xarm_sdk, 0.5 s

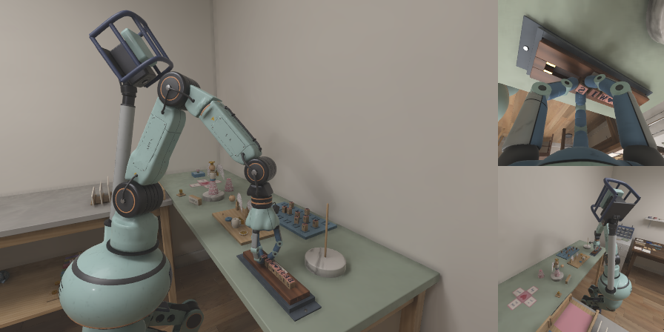R 254 -328 46, -3 -9 -100, 2 -100 9, 15, tips 0 -13 146, 15 7 146, -15 8 146. Base. Camera -83 -887 458, 46 86 -22, 88 -47 -2
arm.set_servo_cartesian([254.1, -327.5, 46.1, 174.7, 1.9, 1.0])
arm.set_gripper_position(88)
arm.move_thumb(0.0, -13.5, 145.9)
arm.move_index(14.5, 7.0, 146.4)
arm.move_middle(-14.5, 7.6, 146.2)
base.move(0.0, 0.0, 0.0)

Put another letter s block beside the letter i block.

arm.set_servo_cartesian([253.9, -327.4, 46.1, 174.7, 1.8, 1.0])
arm.set_gripper_position(134)
arm.move_thumb(0.0, -17.5, 146.3)
arm.move_index(17.8, 9.0, 146.5)
arm.move_middle(-17.7, 9.7, 146.3)
base.move(-0.1, -0.1, 0.0)
